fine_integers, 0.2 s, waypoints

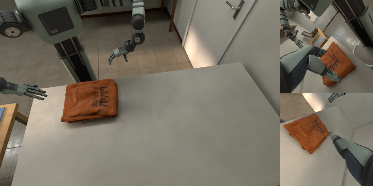R 400 -298 1079, -5 -14 -99, 40 90 -15, 24, tips 47 87 62, 22 120 82, 3 129 86, -15 119 85. L 388 206 1031, -7 -16 -98, 39 91 -17, 81, tips 12 11 103, 18 -88 105, 3 -89 105, -11 -90 102. Base. Camera 1021 -36 1701, -46 28 -84, 54 84 -2
39970,-29785,107928,-6486,-30412,2372,2431,4695,8739,6224,2248,12002,8179,342,12860,8555,-1486,11915,8520,38811,20639,103117,-6186,-30356,2656,8060,1222,1084,10310,1804,-8799,10464,296,-8899,10540,-1067,-9026,10200,0,0,0

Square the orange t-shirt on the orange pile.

done
